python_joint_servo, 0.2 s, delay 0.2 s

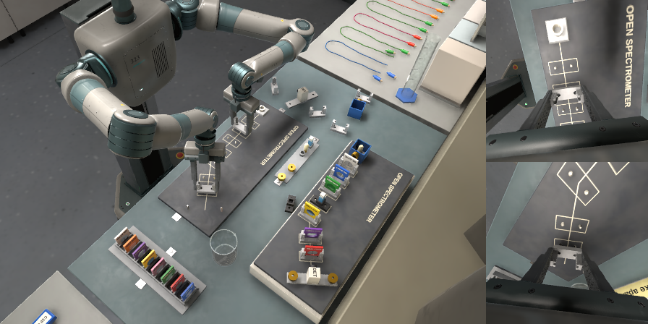R joints 114 16 -129 128 -98 72 -17, 493 -149 40, 22 -31 -93, 82 57 0, 64. L joints 76 37 -81 136 82 -98 7, 418 138 36, 0 -1 -100, 100 0 0, 64. Torso joints 749. Base. Camera 1043 -646 1243, -35 45 -82, 78 62 0
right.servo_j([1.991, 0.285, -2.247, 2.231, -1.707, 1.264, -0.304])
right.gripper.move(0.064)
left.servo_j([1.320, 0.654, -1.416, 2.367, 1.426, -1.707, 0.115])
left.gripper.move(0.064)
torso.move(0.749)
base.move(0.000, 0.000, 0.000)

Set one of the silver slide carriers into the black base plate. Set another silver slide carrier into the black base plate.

right.servo_j([1.976, 0.274, -2.250, 2.228, -1.720, 1.264, -0.288])
right.gripper.move(0.057)
left.servo_j([1.309, 0.649, -1.431, 2.360, 1.405, -1.710, 0.114])
left.gripper.move(0.057)
